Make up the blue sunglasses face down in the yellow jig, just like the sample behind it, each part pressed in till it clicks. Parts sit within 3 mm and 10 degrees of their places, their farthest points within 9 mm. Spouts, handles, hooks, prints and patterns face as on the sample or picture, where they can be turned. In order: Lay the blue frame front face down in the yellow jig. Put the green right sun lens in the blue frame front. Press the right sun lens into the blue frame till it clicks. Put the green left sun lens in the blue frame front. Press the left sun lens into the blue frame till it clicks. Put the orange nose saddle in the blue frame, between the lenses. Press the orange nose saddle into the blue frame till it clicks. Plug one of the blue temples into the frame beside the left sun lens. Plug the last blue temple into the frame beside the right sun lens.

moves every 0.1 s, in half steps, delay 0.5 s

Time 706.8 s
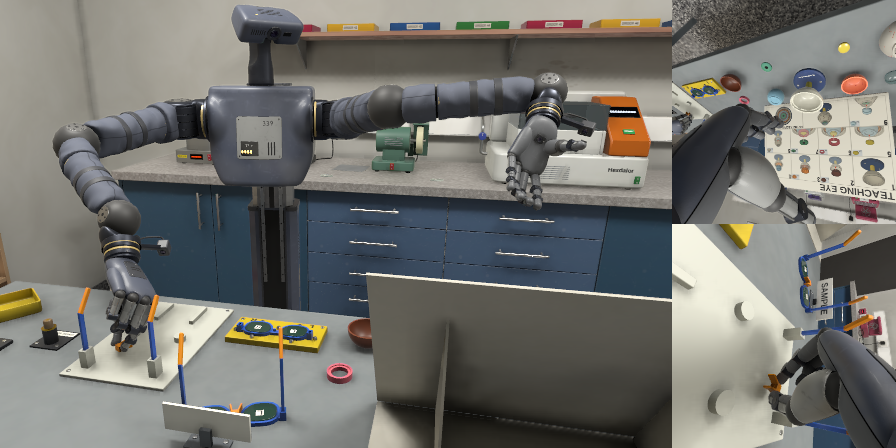C517 R409608427472586458583500444002t515533624i516557625m507543571r490541563l479540558e353539516 L590541446497515401547413485096t515512623i521394624m504394625r487393622l472396602e527518511

R595496527500482500500
R593496526500484500500
R593498526500484500500e553496485
R594496524500482500500
R594494524500482500500
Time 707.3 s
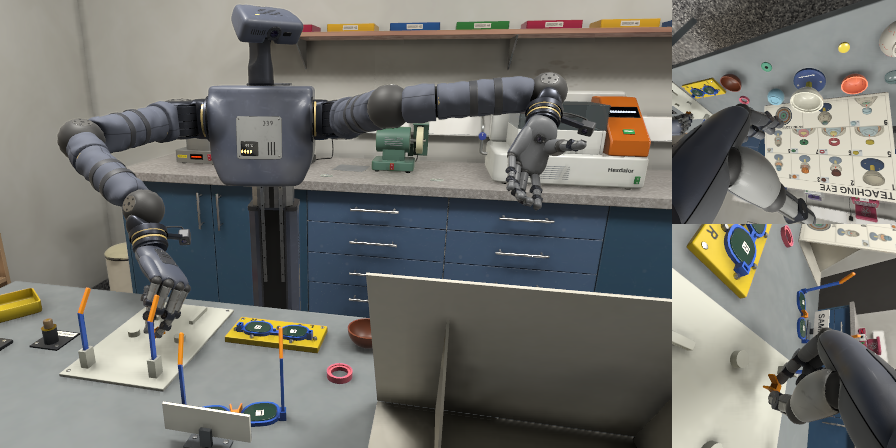C517 R427605431477586455589500454002t515533625i516557625m507543571r490541563l479540558e361537512 L591541446497515401547413485096t515512623i521394624m504394625r487393622l472396602e527518511

R587498524500484500500
R575498521500486500500
R557500516501488498500
R541504510499492497500
R523512505498496499500
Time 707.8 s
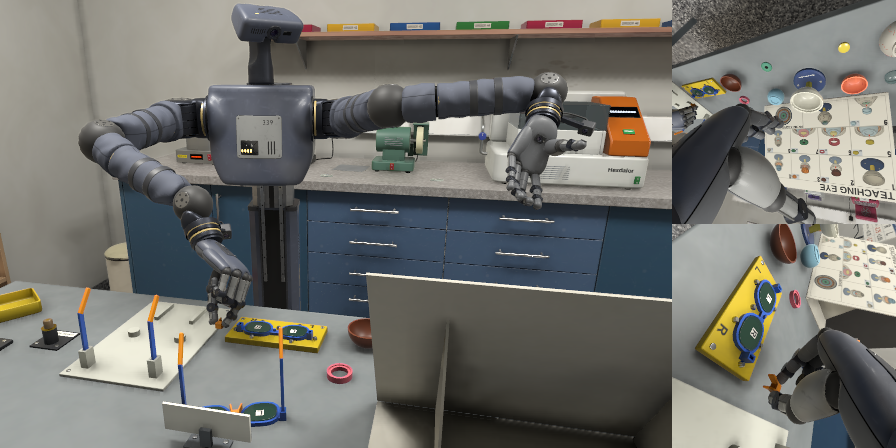C517 R454604438484586452595500469002t515533625i516557625m507543571r490541563l479540558e376538508 L590541446497515401547413485096t515512623i521394624m504394625r487393622l472396602e527518511

R509516504
hold
R500502500
hold
hold
